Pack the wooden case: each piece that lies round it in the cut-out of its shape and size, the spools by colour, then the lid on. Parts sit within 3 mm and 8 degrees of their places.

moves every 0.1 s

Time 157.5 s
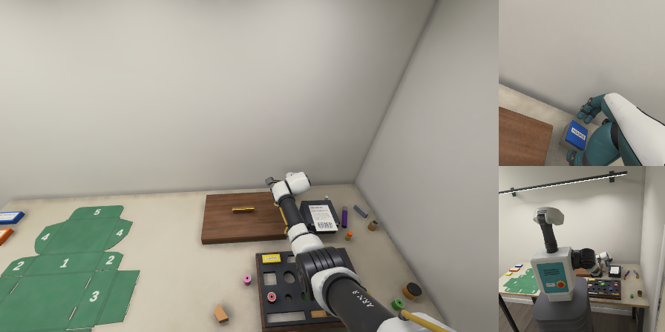C539 R545667412503599517517483597051t514514625i524580625m506580625r490540566l478539559e538615300

hold
R499501499
hold
Rt501507500i500495500m500495500
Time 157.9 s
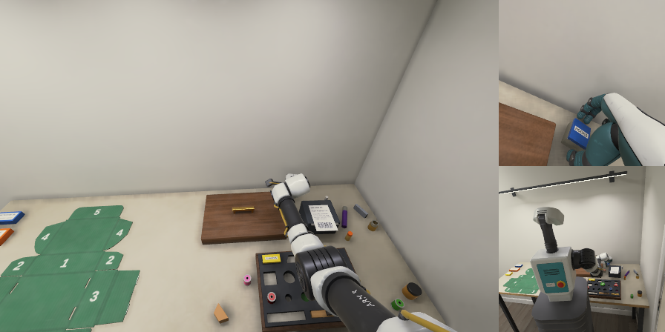C539 R545668412503599517517483597051t515514625i524580625m506580625r490540566l478539559e538615300

hold
Rt500506500i500495500m500495500
Rt500505500i500496500m500495500
Rt500504500i500496500m500495500
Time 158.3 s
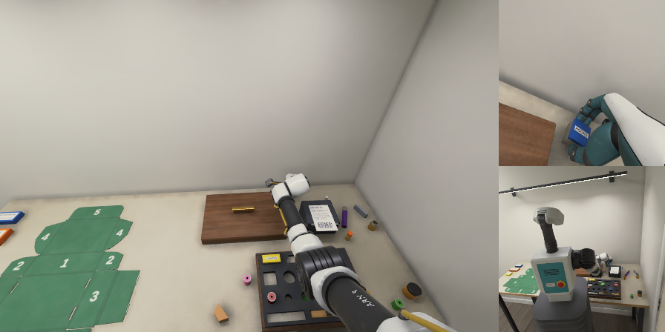C539 R545668412503599517517483597038t515521625i524574625m506574625r490540566l478539559e538615300

Rt500504500i500496500m500495500
Rt500502499i499500500m500499499
R500498498t500507499i499499500m500498499r500500499l501500499
Rt501512497i499496499m500495498r500500497l501500497
Rt501513497i500494499m500494498
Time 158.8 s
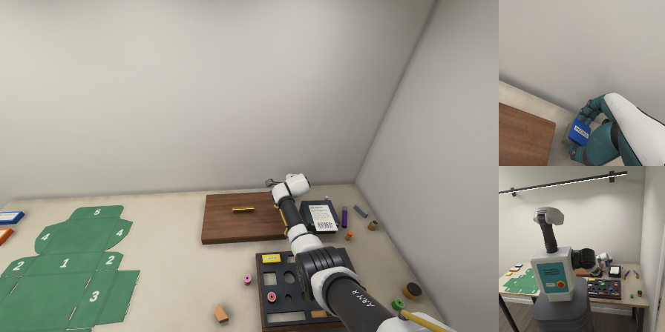C539 R545668411503599517517483597035t515523624i523573625m506572625r490540565l479539558e538615300

Rt501513497i500493499m500493498r500500497l501500497
Rr500500497
Rl501501498
Rr500500497l500500498
hold
